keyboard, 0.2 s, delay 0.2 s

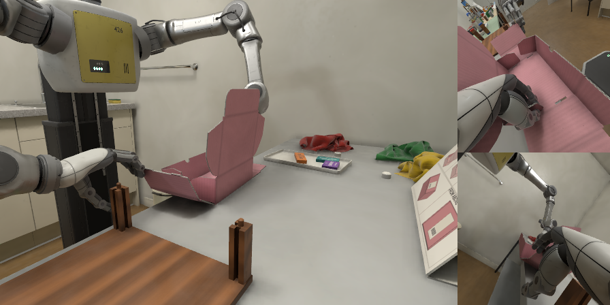R -239 216 542, 36 78 51, 45 -62 64, 78, tips 11 5 134, 24 100 135, 8 98 135, -11 96 131. L 28 247 800, 4 97 24, 47 -23 85, 0, tips 18 -47 131, 25 -62 133, 6 -61 130, -17 -118 129. Base. Camera 1037, 0 24 97, 100 -1 0

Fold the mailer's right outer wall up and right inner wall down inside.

R> d18 r9 w20 k2 q2 j2 x31 thumb 1 6 0 index 0 -7 0 middle 0 -8 0 ring 0 -3 0
